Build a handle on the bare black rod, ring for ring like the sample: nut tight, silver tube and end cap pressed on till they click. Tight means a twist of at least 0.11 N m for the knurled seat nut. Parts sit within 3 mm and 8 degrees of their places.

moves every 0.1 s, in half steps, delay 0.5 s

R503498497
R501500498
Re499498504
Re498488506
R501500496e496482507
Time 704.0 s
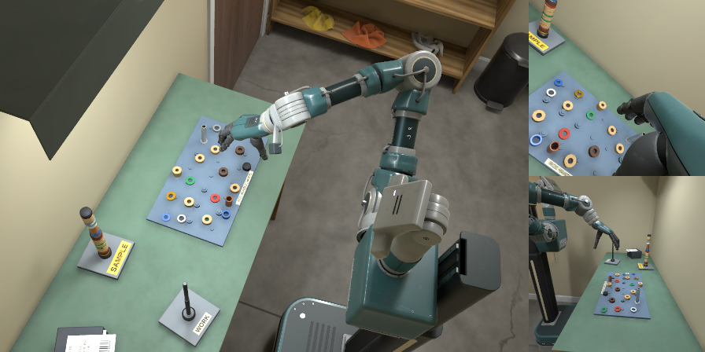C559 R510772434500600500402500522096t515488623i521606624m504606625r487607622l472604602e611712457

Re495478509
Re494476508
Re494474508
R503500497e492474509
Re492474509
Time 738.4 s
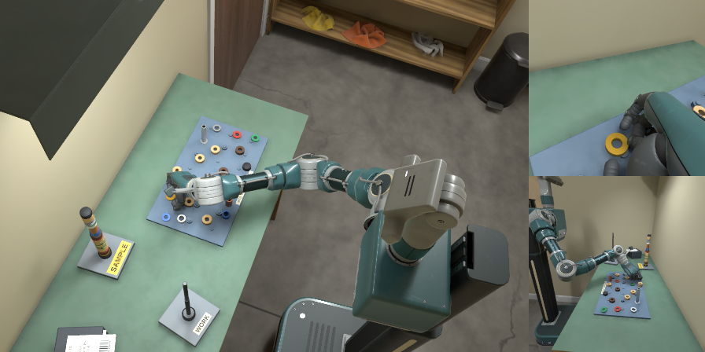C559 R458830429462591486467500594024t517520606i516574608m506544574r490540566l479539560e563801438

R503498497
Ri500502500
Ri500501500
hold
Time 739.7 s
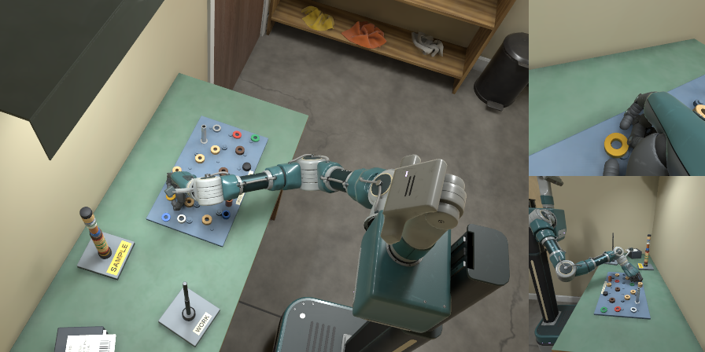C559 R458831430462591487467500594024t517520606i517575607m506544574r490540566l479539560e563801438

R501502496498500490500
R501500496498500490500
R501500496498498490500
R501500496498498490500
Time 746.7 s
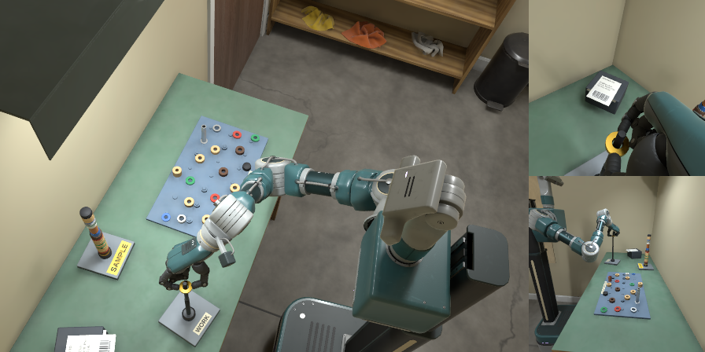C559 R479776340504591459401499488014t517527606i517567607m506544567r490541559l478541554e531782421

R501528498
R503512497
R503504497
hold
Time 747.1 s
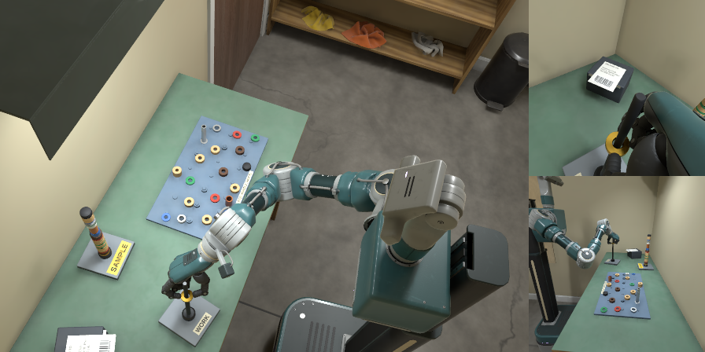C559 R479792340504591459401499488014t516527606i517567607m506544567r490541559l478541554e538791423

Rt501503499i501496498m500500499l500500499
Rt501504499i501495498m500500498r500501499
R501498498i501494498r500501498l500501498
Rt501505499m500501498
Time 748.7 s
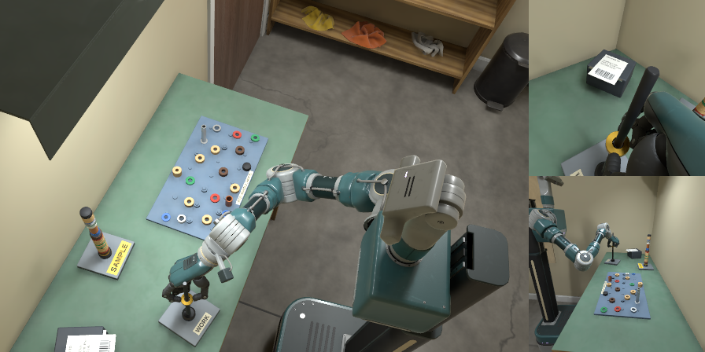C559 R478797340504591459401499488014t517527606i517567607m506544566r490542559l478541553e541794424

R501574498i501495498m500500499r500500499
R501572498t501504499i501494498m500500498r500501498l500501499e527520505
R503564497t500505499m500500497l500501498
R503548497i501493498r500501498
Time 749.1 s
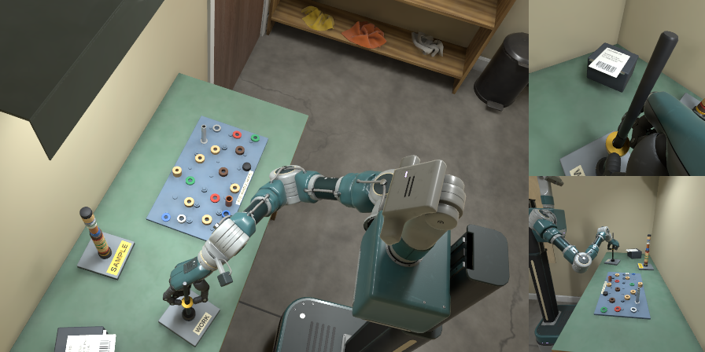C559 R478805340504591459401499488014t517527606i517567607m506545567r490542559l478541553e544797424

R503532497t500504499i501495498
R503516497t500501499i500498499m500500501r500499500l500500501
Rt501499500i500501500r500500501
Rt501498500i500501500r500500501
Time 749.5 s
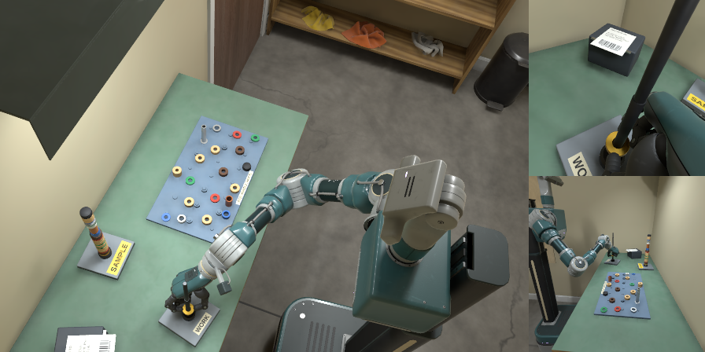C559 R478820340504591459401499488014t517527606i517567607m506545565r490543558l478541553e550802424

Rt500497500i500502500
Rt500497500i500502500
Rt500497500i500503500
Rt500497500m500500502r500499501l500499501
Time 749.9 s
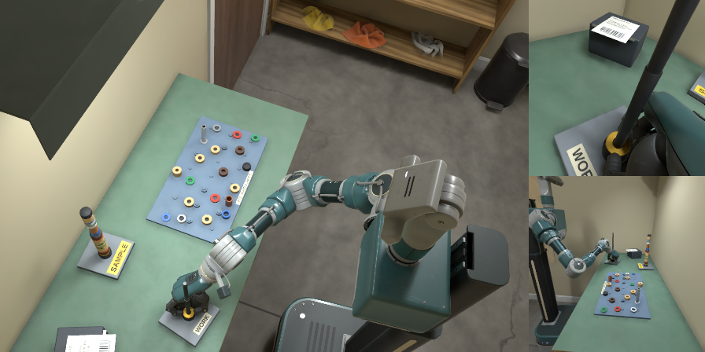C559 R478826340504591459401499488014t516527606i517567607m506545564r490542557l478542552e553804424

Rm500499505r500498503
Rm500499507r500499503l501498503
Rl501499503
Rm500500504r500500502
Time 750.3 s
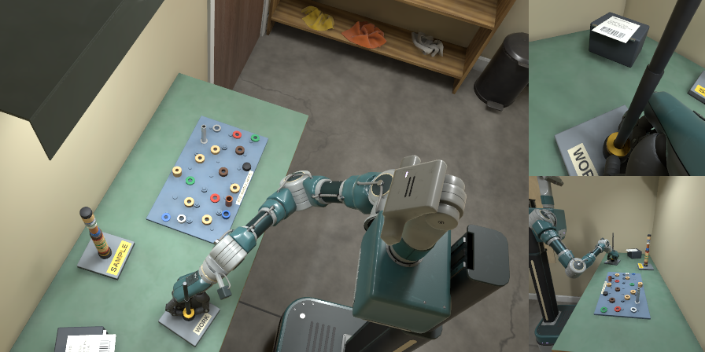C559 R478826340504591459401499488019t517524606i517570607m506545565r490543558l478542552e553804424

Rr500500502l500500502
R500498500m500500502r500500502
R498494512r500500502l500500502
R497488526t499498500i499503500r500500502
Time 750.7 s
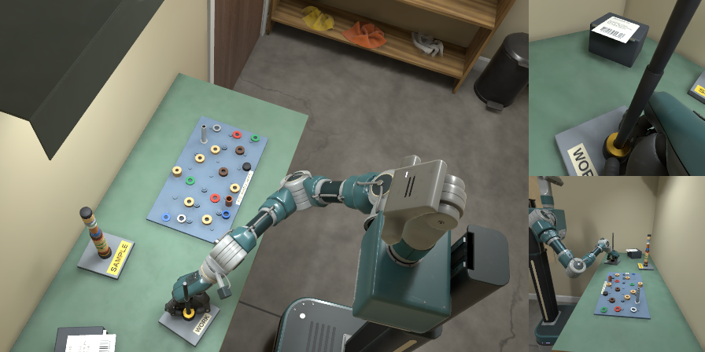C559 R478826340504591459401499488022t517521606i517572607m506543571r490541560l478540555e553804424

R496482546r500500502l500500502
R498480561
R505482582500506500500r500499501l501500501
R514488595500512500500r500499501l501499501
R522492602500514500500
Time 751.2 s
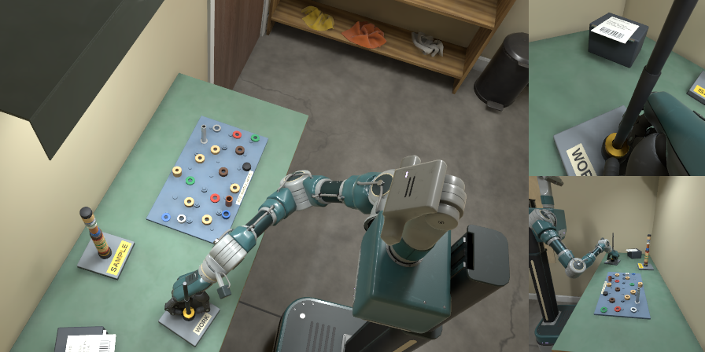C559 R478826341504591459401499488022t517521606i517572607m506543574r490541563l478540557e553804425

R525494604501514498500e560470571
R525494604501514498500
R522494605501516498500
R523494603500516500500
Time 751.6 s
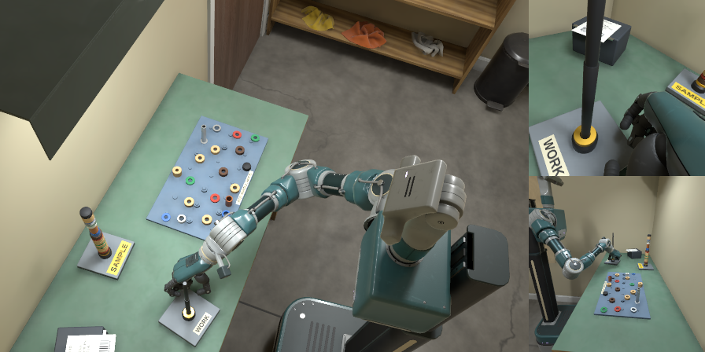C559 R478822353503591459401498490025t516519606i516575607m506543574r490541565l478540559e557801434

R522494605500516500500
R524494606500514500500
R522492605501514498500
R523492603501516498500
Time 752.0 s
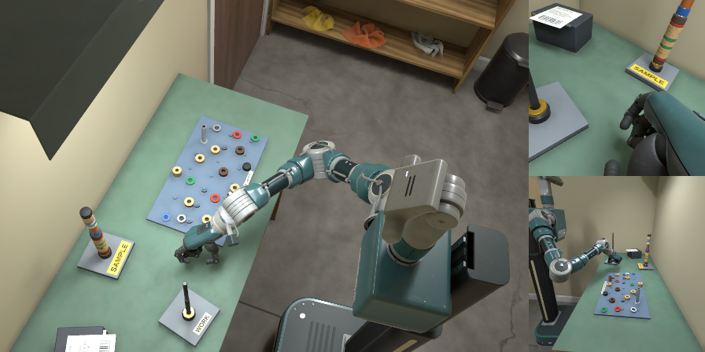C559 R483821376499591459400499500025t516519606i516575607m506543574r490540566l479539560e570795448

R523492603501516498500
R525494604500516500500
R524494606500514500500
R524498606500514500500
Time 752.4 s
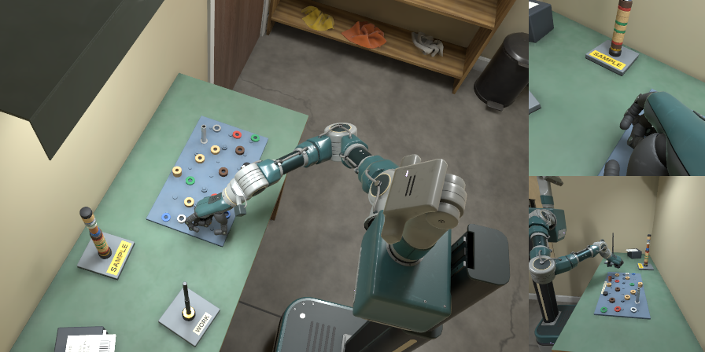C559 R487819398494591459401499512025t516519606i516575607m506543574r490540566l479539560e584787459

R523502603501516498500
R523516595501516498500
R520526582500514500500
R515530560500510500500
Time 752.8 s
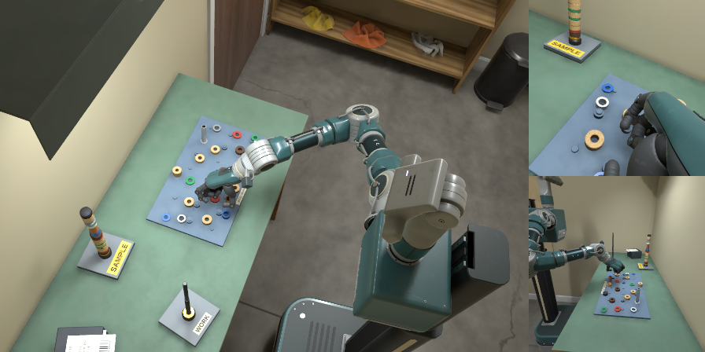C559 R492818420490591460403499523025t516519606i516575607m506543574r490540566l479539560e597774466

R509524536500508500500
R506514515
hold
hold
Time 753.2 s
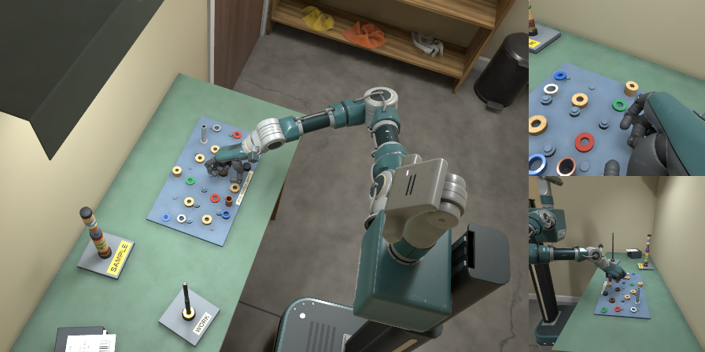C559 R497819442486591462406500533025t516519606i516575607m506543574r490540566l479539560e607761470

hold
hold
R493506499
R487514503501500498500
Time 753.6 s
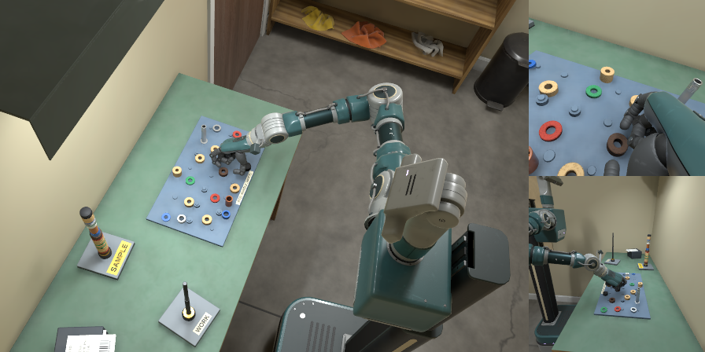C559 R499824451484591462408500539025t516519606i516575607m506543574r490540566l479539560e609759471

R485520503
R487520503t500502500i500498500
R494520501t501508500i501492500
R500518500t501506500i500499500
R501512498t500502499i500498499m500500499r500500499l500500499
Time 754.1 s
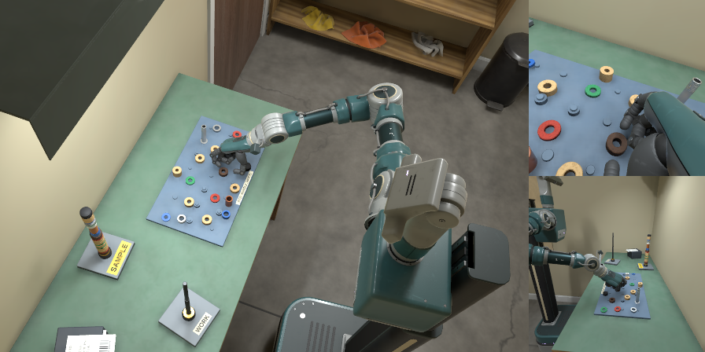C559 R498824451484591462408500539025t516519606i516575607m506543574r490540566l479539560e608760470

Rt500499500i500497500m500500501r500500501
Rt500501500m500500501r500500501
Rt501503501i501496501r500500501
Rt501504500i501496500
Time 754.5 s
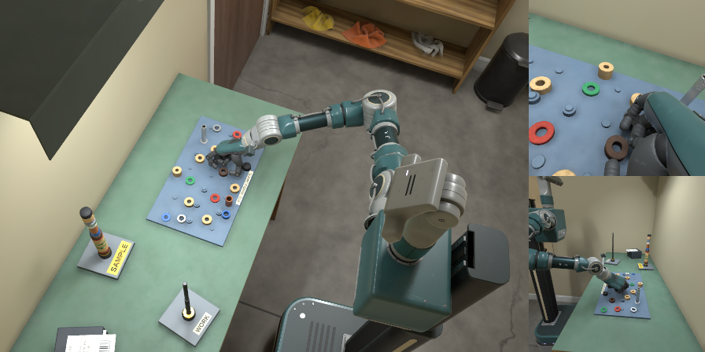C559 R496829452485591462408500539021t516521606i517572607m506543574r490540566l479539560e606765469

Rt500500499i500499500m500500499r500500499
Rt500502498i500497498m500500497r500500498l500501499
Rt500505498i500495497r500500497l501500497
R503496497i501495498m500500497r500500497l501501497
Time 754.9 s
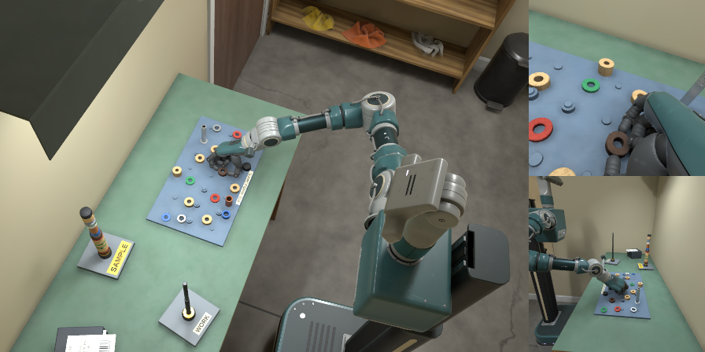C559 R496830453485592463408500539016t517524606i517568607m506543575r490540566l479539559e606766469

R503486497t500506499i501494498m500500497r500500497
R501474498i501493498m500500497r500500497l500500498
R500456497500496500500m500500497r500500497l500500498
R498440490500494500500m500500497r500500497l500500498
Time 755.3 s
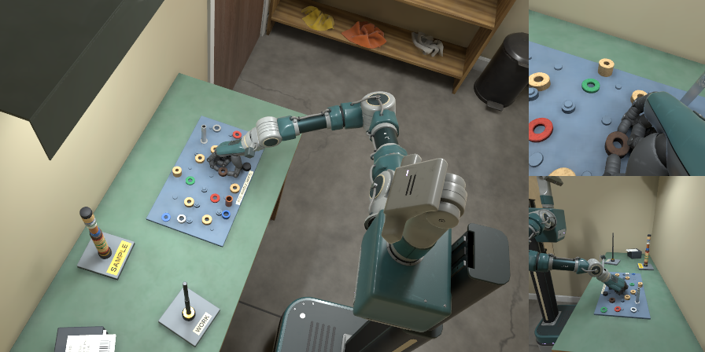C559 R496830453485591463408500539014t517526606i517567607m506543573r490540565l479539559e606766469

R492430462500490500500
R491430433500488500500m500500497r500501497l500501498
R486434410500486500500e477510499
R484438403500486500500m500500497l500501498e467522496
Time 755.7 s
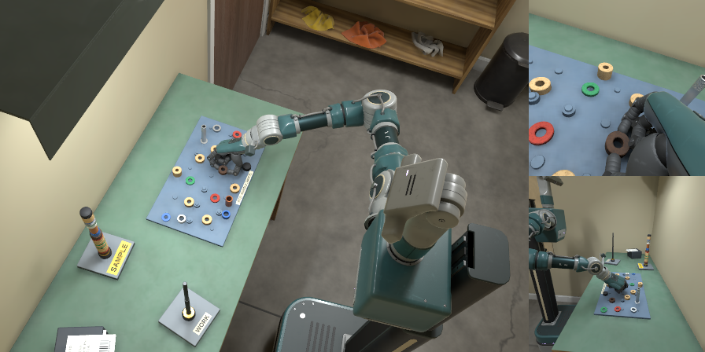C559 R496827453485591463408500539014t517526606i517567608m506544569r490540561l479540555e606765469

R482440399500486500500m500501498r499501499e457530493
R484440401500488500500
R484440401500488500500
R484440401500486500500m500501499r500501499l500501499
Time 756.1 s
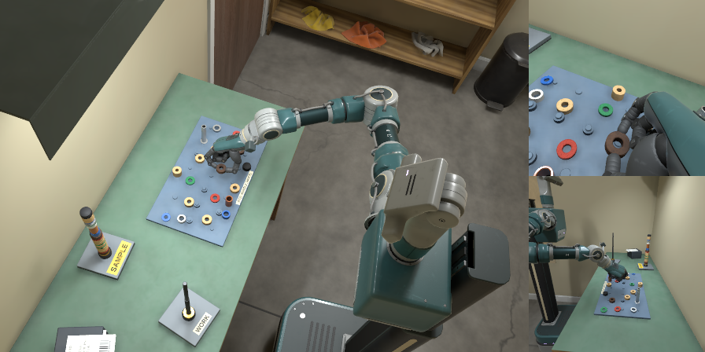C559 R494813443487591462405500532014t517526607i517566608m506544566r490541558l479540553e605762470

R484440401499486502500
R484440401499486502500
R485442399500486500500
R485442399500486500500
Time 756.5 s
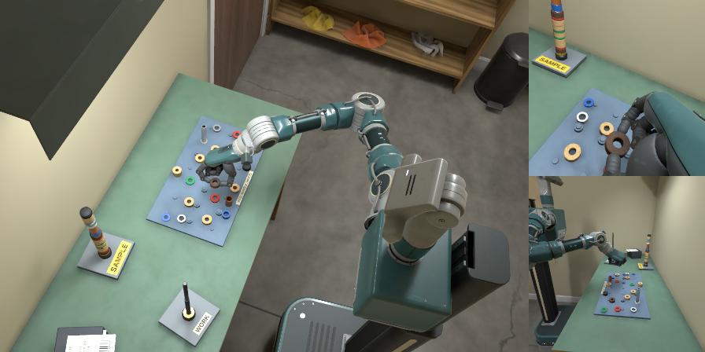C559 R491801423491592461403500523014t517526607i517566608m506544563r490542557l478541551e596767469

R484440401500488500500
R484440401500488500500
R484440401500486500500
R485442399500486500500
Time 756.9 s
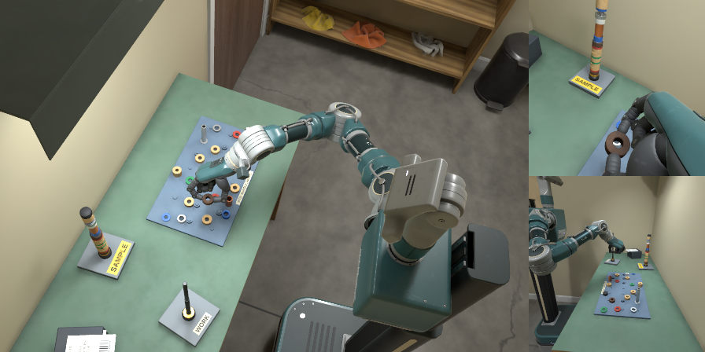C559 R487789403495591460401500513015t517526607i517566608m506545562r490542556l478542551e580774464

R487448398500486500500e414472444
R485454396500488500500
R485466396500488500500
R486476402499488502500
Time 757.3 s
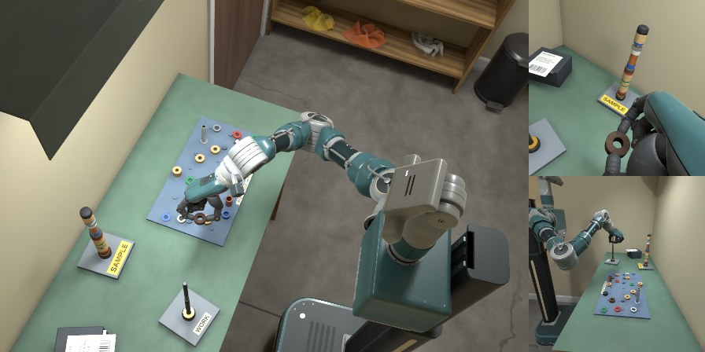C559 R483776382499591460400500504015t517526607i517566608m506545562r490542556l478542551e559775455

R489488423499492502500
R494494448499494502500
R499500473
hold
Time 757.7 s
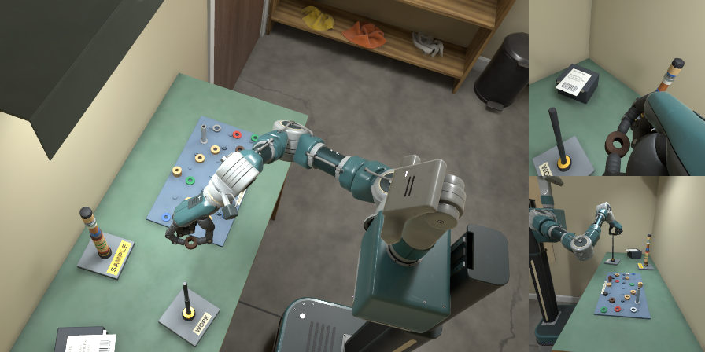C559 R480766361503591460400501494015t517526607i517566608m506545562r490542556l478542551e540770443

hold
hold
R503502481
R504504467
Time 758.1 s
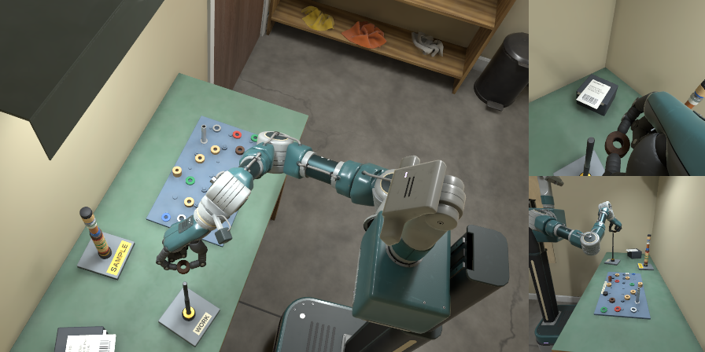C559 R477764347505591460401500488015t517526607i517566608m506545562r490542556l478542551e530767432

R505508460
R505512465
R505516478
R503518490
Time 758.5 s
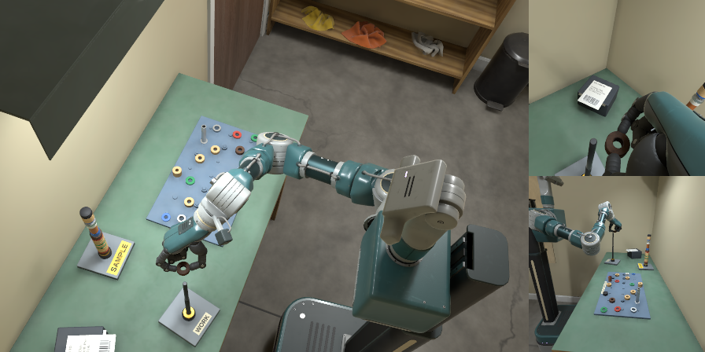C559 R477764347505591459401500488015t517526607i517566608m506545562r490542556l478542551e530768431

R501528498
R501538498
R501552498
R503568497
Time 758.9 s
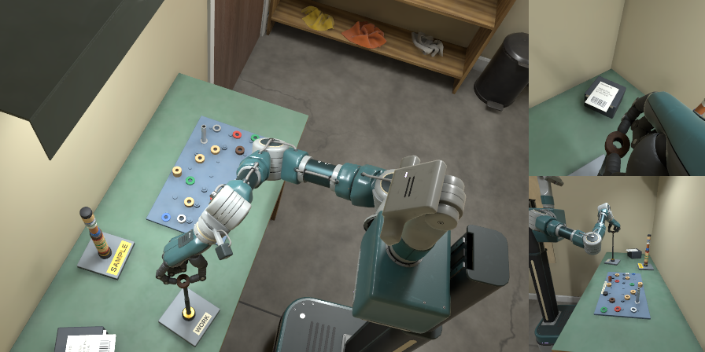C559 R478766340505591459401500488015t517526607i517566608m506545562r490542556l478542551e527768427

R501580498
R501582498
R501572498
R503558497e520524507
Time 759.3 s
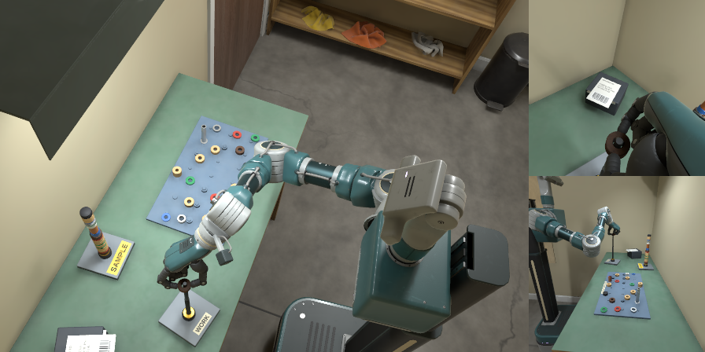C559 R478773340505591459401500488015t517526607i517566608m506545562r490542556l478542551e529772427

R503542497
R501528498
R501514498
hold
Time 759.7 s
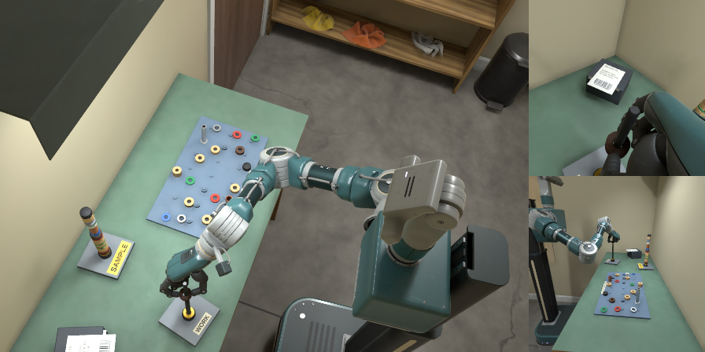C559 R478789340505591459401500488015t517526607i517566608m506545562r490542556l478542551e534781428

hold
hold
R501514498
R501530498
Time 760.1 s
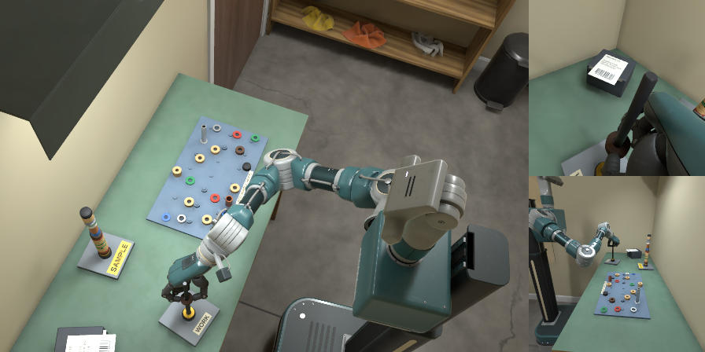C559 R478797340505591459401500488015t517526607i517566607m506545562r490542556l478542551e538785429

R501552498
R501564498
R501572498
R504572498
R504568498
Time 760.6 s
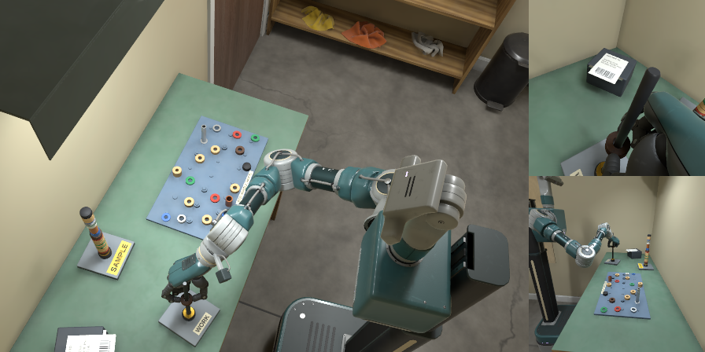C559 R478798340505591459401500488015t517526607i517566607m506545562r490542556l478542551e539786429

R503562497
R501544498e512510502
R501528498t500505498i501496499r500501500
R501512498t500502499i500498499r500501500
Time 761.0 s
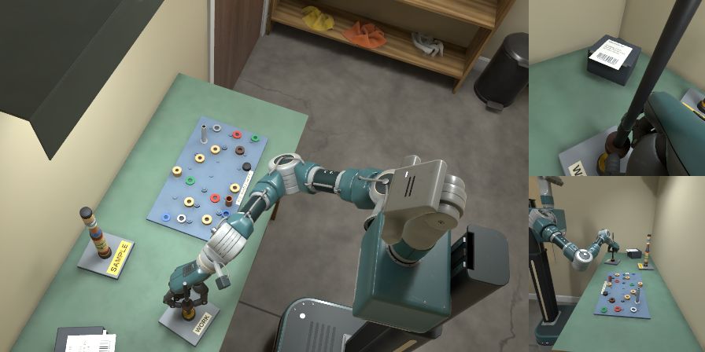C559 R478813340505591459401500488015t517526607i517566607m506545562r490542556l478542551e545793429

Rt500499500i500501500r500499500
Rt500498500r500499500
Rt500497500i500502500
Rt500497500i500502500
